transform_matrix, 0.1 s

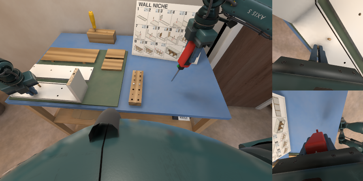R 462 -300 1011, 0 1 -100, -100 0 0, 42. L 529 413 845, 21 13 -97, 42 -91 -3, 6. Base. Head -11 54. Camera 101 -13 1330, 58 -11 -81, -18 -98 0
right matrix: -0.001 -1.000 0.003 0.462 -1.000 0.001 0.010 -0.300 -0.010 -0.003 -1.000 1.011; gripper: 0.042
left matrix: 0.882 0.423 0.208 0.529 0.403 -0.905 0.134 0.413 0.245 -0.034 -0.969 0.845; gripper: 0.006
base: 0.000 0.000 0.000
head: -0.184 0.942

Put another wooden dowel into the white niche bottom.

right matrix: -0.001 -1.000 0.004 0.462 -1.000 0.001 0.010 -0.300 -0.011 -0.004 -1.000 1.012; gripper: 0.032
left matrix: 0.882 0.423 0.208 0.529 0.402 -0.905 0.136 0.413 0.246 -0.037 -0.969 0.846; gripper: 0.000
